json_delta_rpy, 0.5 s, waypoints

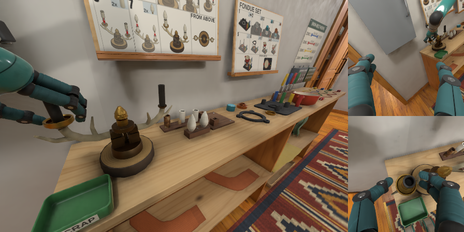R 483 52 976, 56 -27 -78, -28 -95 13, 55, tips 0 -37 145, 12 35 146, -12 36 147. L 169 443 1155, 88 -43 -20, -47 -78 -41, 126, tips 0 75 145, 12 -74 147, -12 -74 147. Base. Head -29 25. Camera 189 -45 1072, 79 -45 -42, -49 -87 0

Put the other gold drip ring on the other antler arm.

{"right": {"position": {"x": -5.5, "y": 1.0, "z": 16.0}, "rotation": {"roll": 0.0, "pitch": 0.0, "yaw": -1.5}, "grip": 0.50, "thumb": {"thumb_x": 0.0, "thumb_y": -4.0, "thumb_z": 0.0}, "index": {"index_x": 0.0, "index_y": 5.0, "index_z": 0.0}, "middle": {"middle_x": 0.0, "middle_y": 4.0, "middle_z": 0.0}}, "left": {"position": {"x": 0.0, "y": 0.0, "z": -0.1}}, "base": {"forward": 0.0, "left": -0.2, "turn_left": 0.0}}
